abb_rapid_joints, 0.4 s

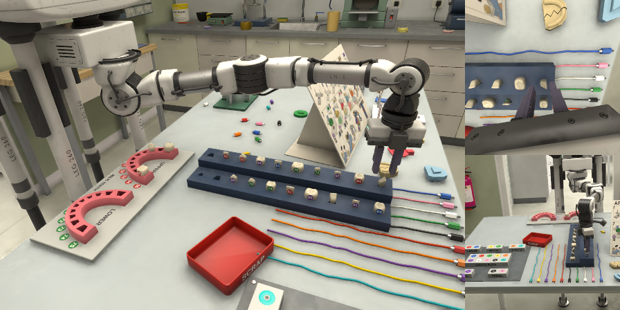R joints -23 97 90 38 -94 -97 62, 933 45 99, -2 1 -100, 98 21 -2, 28. Torso joints 621. Base. Camera 846 -663 531, -34 79 -52, 93 37 -5
MoveAbsJ [-22.9,97.1,90.1,38.4,-94.4,-96.5,62.4], vmax, fine, tool0;
g_MoveTo 27.6;
Set_torso [620.9];
Set_base [0.0,0.0,0.0];

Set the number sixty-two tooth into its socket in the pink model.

MoveAbsJ [-23.2,96.8,89.8,38.7,-94.1,-95.9,64.7], vmax, fine, tool0;
